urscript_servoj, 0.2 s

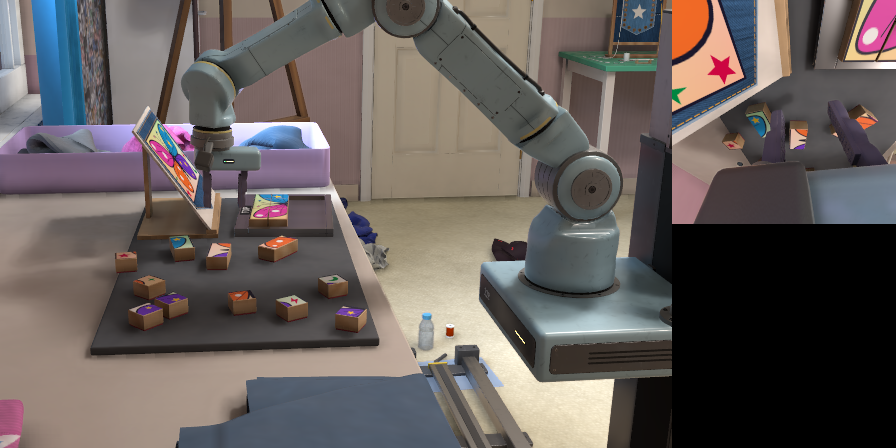R joints 1 41 -12 81 -8 67 51, 654 -78 87, 5 1 -100, -99 -10 -5, 44. Torso joints 375. Camera 625 1346 482, -12 -95 -30, -99 12 1
servoj([0.0121, 0.7105, -0.2072, 1.4054, -0.1392, 1.1676, 0.8907])
rq_move(99)
set_torso([0.375])

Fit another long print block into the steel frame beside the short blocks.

servoj([-0.0417, 0.8236, -0.1969, 1.2076, -0.1912, 1.3014, 0.8875])
